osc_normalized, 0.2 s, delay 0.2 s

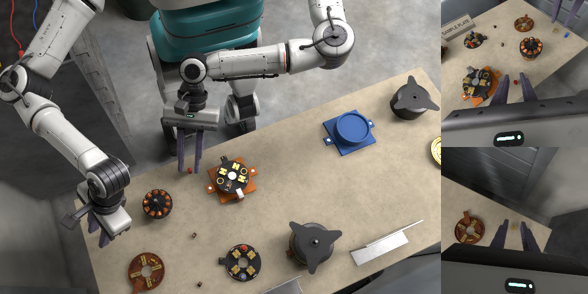R 540 -429 905, 16 -37 -91, -92 -40 0, 34. L 439 -179 908, 58 -26 -77, -41 -91 0, 30. Base. Camera 747 -206 1788, -35 13 -93, 30 95 1

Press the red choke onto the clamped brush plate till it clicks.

[0.003, -0.001, -0.043, 0.000, 0.001, -0.005, 0.47, -0.001, 0.000, -0.042, 0.000, 0.000, 0.000, 0.54, 0.000, 0.000, 0.000]
